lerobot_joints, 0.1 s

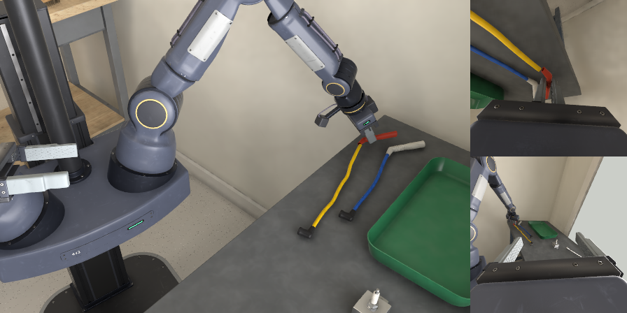R joints -23 -18 -21 134 75 53 43, 328 -66 1193, 39 92 -7, 88 -35 33, 110. L joints 52 21 -10 100 -38 15 41, 296 676 887, 17 47 -87, -94 35 0, 10. Torso joints 496. Camera 887 -152 1634, -63 43 -65, 57 82 -1
{"right_j1.pos": -23.1, "right_j2.pos": -17.7, "right_j3.pos": -21.3, "right_j4.pos": 134.4, "right_j5.pos": 74.6, "right_j6.pos": 53.2, "right_j7.pos": 43.5, "right_grip.pos": 100, "left_j1.pos": 51.5, "left_j2.pos": 20.9, "left_j3.pos": -10.1, "left_j4.pos": 99.6, "left_j5.pos": -38.2, "left_j6.pos": 15.3, "left_j7.pos": 41.1, "left_grip.pos": 9, "t1.pos": 495.5}

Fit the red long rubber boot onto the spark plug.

{"right_j1.pos": -23.1, "right_j2.pos": -17.6, "right_j3.pos": -21.4, "right_j4.pos": 134.5, "right_j5.pos": 74.7, "right_j6.pos": 53.2, "right_j7.pos": 43.2, "right_grip.pos": 100, "left_j1.pos": 53.3, "left_j2.pos": 17.2, "left_j3.pos": -6.7, "left_j4.pos": 98.8, "left_j5.pos": -35.4, "left_j6.pos": 20.0, "left_j7.pos": 37.3, "left_grip.pos": 0, "t1.pos": 496.6}
